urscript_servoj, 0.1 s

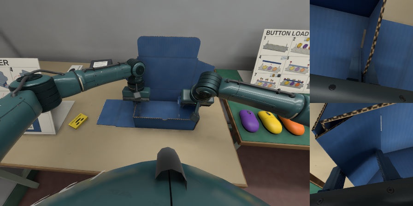R joints 69 36 -84 106 50 -77 70, 504 -111 67, 41 6 -91, -3 100 5, 53. L joints 72 21 -87 68 87 -91 47, 487 116 17, -27 0 -96, 0 100 0, 3. Torso joints 367. Base. Head 5 48. Camera 104 6 514, 67 5 -74, 8 -100 0
servoj([1.1983, 0.6303, -1.4590, 1.8421, 0.8765, -1.3409, 1.2295]) # right
rq_move(133) # right
servoj([1.2541, 0.3636, -1.5196, 1.1790, 1.5247, -1.5890, 0.8168]) # left
rq_move(249) # left
set_torso([0.367])
set_base([0.000, 0.000, 0.0000])
set_head([0.0803, 0.8397])

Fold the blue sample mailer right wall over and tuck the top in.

servoj([1.1841, 0.5898, -1.4965, 1.7979, 0.8241, -1.3613, 1.2582]) # right
servoj([1.2297, 0.3406, -1.5312, 1.1322, 1.5273, -1.5788, 0.7851]) # left
rq_move(246) # left
set_torso([0.366])
set_base([0.000, 0.000, 0.0006])
set_head([0.0781, 0.8393])
